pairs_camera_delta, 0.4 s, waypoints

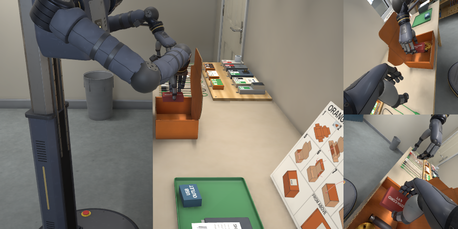R 7 -85 1567, -2 92 40, -9 -40 91, 50, tips 15 12 124, 21 77 126, 4 77 126, -13 77 122, -28 90 109. L -34 -239 1735, -2 92 40, -72 -29 63, 38, tips 15 -20 124, 21 -74 125, 4 -74 125, -13 -74 122, -27 -76 109. Base. Camera 1505, 3 -92 -40

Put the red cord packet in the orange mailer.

R: position x=-2 y=+58 z=+27 rotation rx=-0.1 ry=+0.0 rz=+0.0 grip=-15 thumb thumb_x=+0 thumb_y=+13 thumb_z=-1 index index_x=-1 index_y=-8 index_z=-1 middle middle_x=+0 middle_y=-3 middle_z=-1 ring ring_x=+0 ring_y=-1 ring_z=+0 little little_x=+0 little_y=+0 little_z=+0 | L: position x=+0 y=+0 z=+0 grip=-1 thumb thumb_x=+0 thumb_y=+0 thumb_z=+0 index index_x=+0 index_y=-1 index_z=+0 middle middle_x=+0 middle_y=+0 middle_z=+0 ring ring_x=+0 ring_y=+0 ring_z=+0 little little_x=+0 little_y=+0 little_z=+0 | base forward=+0 left=+0 turn_left=+0.0
